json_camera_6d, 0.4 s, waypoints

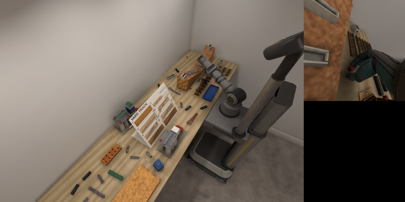R 593 -311 1626, 8 65 75, 97 -23 9, 25, tips 12 20 104, 18 58 106, 3 58 105. Base. Camera 1091, -8 -65 -76
{"arm": {"position": [0.593, -0.311, 1.626], "rotation": [-0.233, -0.721, 0.653, 0.969, -0.228, 0.094], "gripper": 0.025, "thumb": [0.012, 0.020, 0.104], "index": [0.018, 0.058, 0.106], "middle": [0.003, 0.058, 0.105]}, "base": [0.000, 0.000, 0.000]}

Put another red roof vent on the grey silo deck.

{"arm": {"position": [0.593, -0.311, 1.626], "rotation": [-0.233, -0.721, 0.652, 0.969, -0.228, 0.095], "gripper": 0.013, "thumb": [0.012, 0.025, 0.104], "index": [0.018, 0.049, 0.105], "middle": [0.003, 0.052, 0.105]}, "base": [0.000, 0.000, 0.000]}
